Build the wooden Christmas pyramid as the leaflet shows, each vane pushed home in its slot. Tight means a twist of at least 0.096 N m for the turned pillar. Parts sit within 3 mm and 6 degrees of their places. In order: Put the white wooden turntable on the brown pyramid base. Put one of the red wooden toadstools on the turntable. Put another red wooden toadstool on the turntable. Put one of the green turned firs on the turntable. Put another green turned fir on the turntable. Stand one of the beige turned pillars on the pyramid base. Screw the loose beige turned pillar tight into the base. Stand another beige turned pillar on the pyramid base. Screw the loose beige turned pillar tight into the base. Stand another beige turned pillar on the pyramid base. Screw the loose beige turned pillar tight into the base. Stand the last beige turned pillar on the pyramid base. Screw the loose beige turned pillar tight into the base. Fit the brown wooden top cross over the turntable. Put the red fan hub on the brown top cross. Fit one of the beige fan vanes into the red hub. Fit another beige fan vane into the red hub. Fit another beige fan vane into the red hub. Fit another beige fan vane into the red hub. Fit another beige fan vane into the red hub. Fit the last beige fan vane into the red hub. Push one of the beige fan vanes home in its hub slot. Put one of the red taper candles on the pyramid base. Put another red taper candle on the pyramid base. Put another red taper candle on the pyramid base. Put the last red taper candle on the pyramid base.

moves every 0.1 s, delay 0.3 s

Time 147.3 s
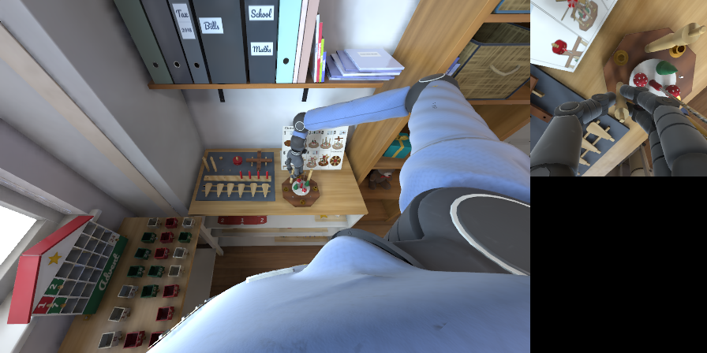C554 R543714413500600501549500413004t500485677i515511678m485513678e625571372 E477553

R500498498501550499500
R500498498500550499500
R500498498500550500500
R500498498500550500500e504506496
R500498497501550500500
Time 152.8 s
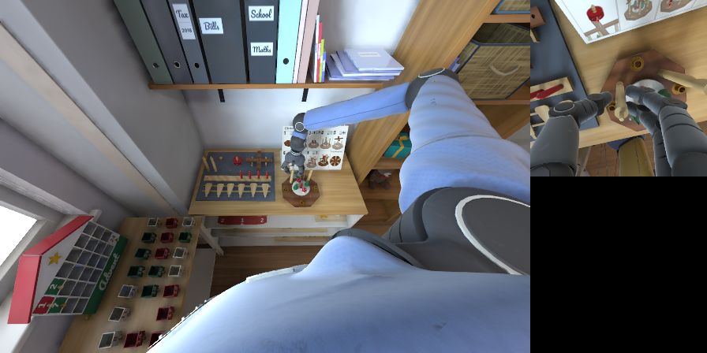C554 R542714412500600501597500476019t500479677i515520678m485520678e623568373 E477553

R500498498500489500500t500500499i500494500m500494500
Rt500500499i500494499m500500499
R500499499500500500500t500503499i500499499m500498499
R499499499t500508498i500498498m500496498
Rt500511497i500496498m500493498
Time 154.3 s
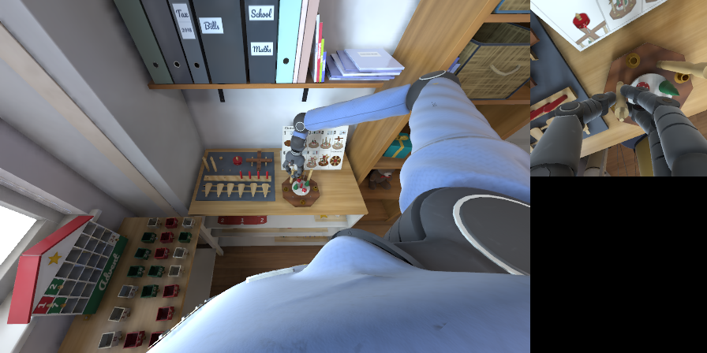C554 R543714413500600501581501442004t500486677i515512678m485512678e624569372 E477553

R500498499501549500500e502508497
R501498499500550500500
R500498499500550500500
R500498498501550500500
R500498498501549499500e501507498
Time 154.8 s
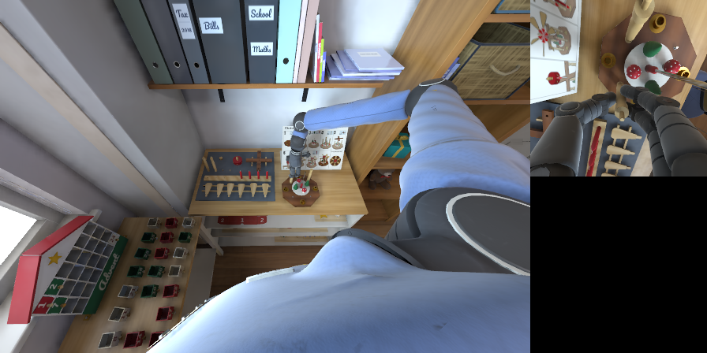C554 R543715413501600500504500400004t500486677i515512678m485512678e625574371 E477553

R500498498500549500500
R500498498500550500500
R500498497500550500500
R500498497500550500500e502507497
R500499497500550500500
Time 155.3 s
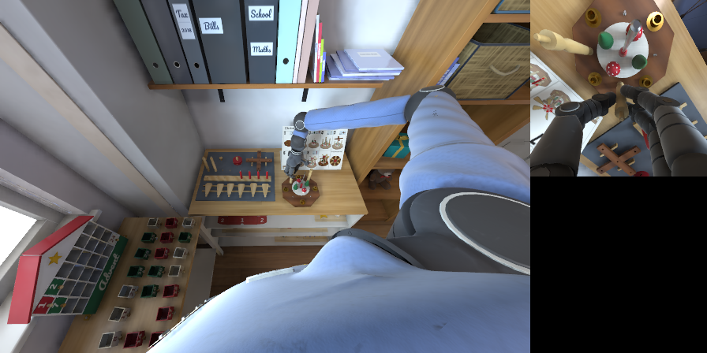C554 R544714413501600500430500428004t500486677i515512678m485512678e627577369 E477553

R499498497500550499500
R499498497500550499500
R499499497501549500500e502506497
R499498497501549500500
R498498497500550500500
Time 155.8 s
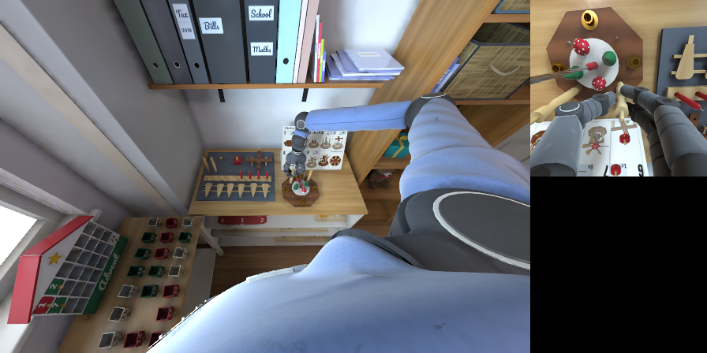C554 R544714412500600498402501521004t500486677i515512678m485512678e629582367 E477553

R498499498500550500500
R498499498500550500500e501507497
R498498498500550500500
R498498498500549500500
R498498498500543499500t500510496m500493497
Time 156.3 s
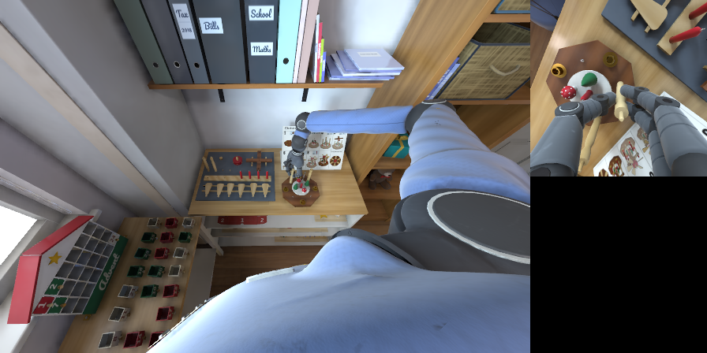C554 R544714411499600499456500590004t500486677i515512678m485512678e630585365 E477553

R499498498500526499500t500506497i500498498m500497498
Rt500498499i500503500m500503499
Rt500495500i500506500m500506500
Rt500494500i500507501m500506500
Rm500505500
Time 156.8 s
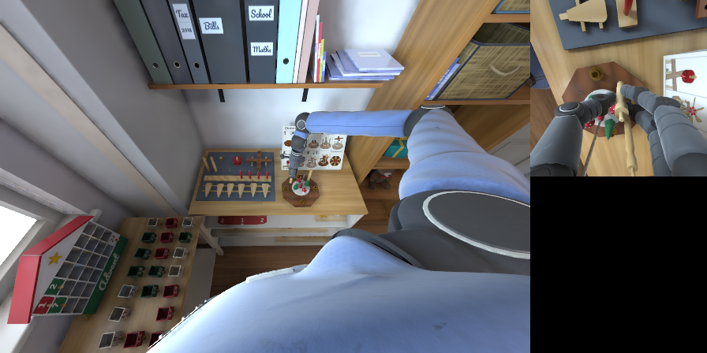C554 R543714411499600499523501597005t500486677i515512678m485513678e631589363 E477553

R499499499t500498500
R499499499i500501500m500501500
R499499499500494500500t500498500i500502500m500502500
R500498499500476500500m500501500e500495502
R500498499500459500500i500501500
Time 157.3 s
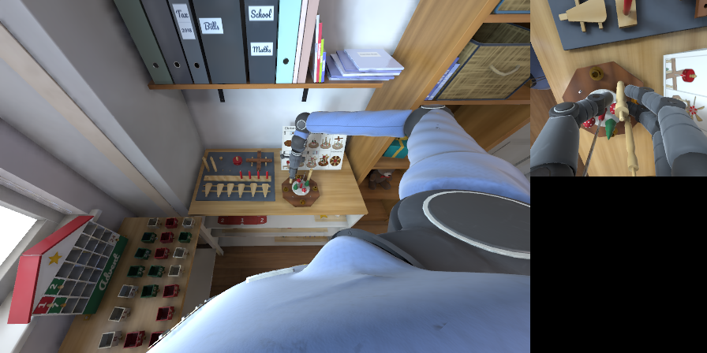C554 R543715411499600499522501597017t500480676i515519678m485519678e631589363 E477553

R501498500500451500500
R501499499500450500500e497493504
R501498499500450501500
R500497500500451500500
R500498500500451500500e497494504
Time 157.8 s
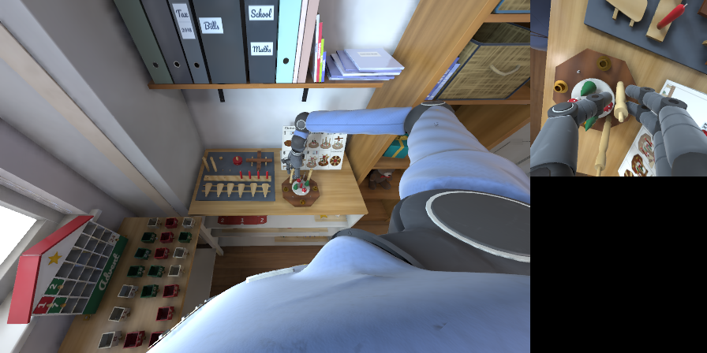C554 R543715411500600499464501593020t500478676i515521678m485520678e630587364 E477553

R500499500500450500500
R500498500500450500500
R500498500500450500500e495494505
R499498500500451500500
R499498500500451500500
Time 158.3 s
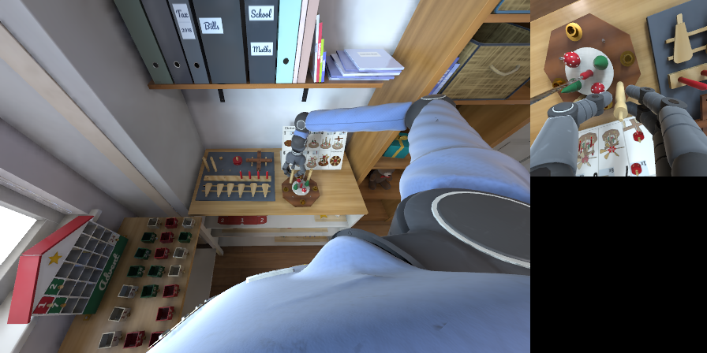C554 R544715412500600499404501529020t500478676i515521678m485520678e629583366 E477553

R499498500500450500500e495493505
R499498500500450500500
R499498500500451500500
R499498499500451500500e496493504
R498498499500450500500
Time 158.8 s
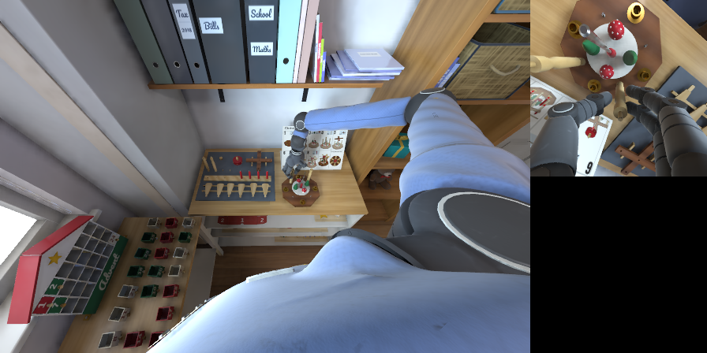C554 R544714413501600500419500442020t500478676i515521678m485520678e627579368 E477553

R498498499500450500500
R499499498500450500500
R498498499500450500500e496492504
R498498498500451500500
R498498499500451500500
